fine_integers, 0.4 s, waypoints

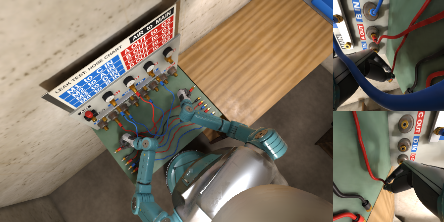R 470 -268 903, 1 -71 -71, 100 -1 2, 0, tips 12 41 124, 17 55 127, 7 45 62. L 470 236 903, 1 71 -71, -100 -2 -2, 0, tips 14 -39 125, 16 -57 126, 7 -45 63. Base. Camera 236 106 2104, 19 -16 -97, -64 -77 0
47041,-26798,90319,17686,17412,-7113,0,1153,4050,12439,1677,5495,12660,671,4506,6238,47006,23633,90301,-17761,17312,7129,0,1434,-3872,12524,1573,-5717,12640,656,-4504,6267,0,0,0

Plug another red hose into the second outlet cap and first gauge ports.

47090,-26787,90309,17688,17438,-7147,0,1572,5171,12108,1872,3964,12126,671,4506,6319,47055,23768,90305,-17755,17344,7147,0,1552,-5244,12005,1787,-4309,12137,652,-4497,6325,23,0,0
